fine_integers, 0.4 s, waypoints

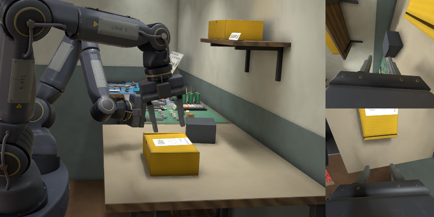R 451 -170 172, 21 0 -98, 98 0 21, 60. L 486 228 125, 91 40 -11, -10 -5 -99, 44. Base. Camera 287 -1143 404, 15 97 -19, 99 -14 3
45111,-17004,17208,21071,21059,2207,5966,48591,22761,12518,-14723,9594,-8599,4405,0,0,0

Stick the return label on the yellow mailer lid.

done
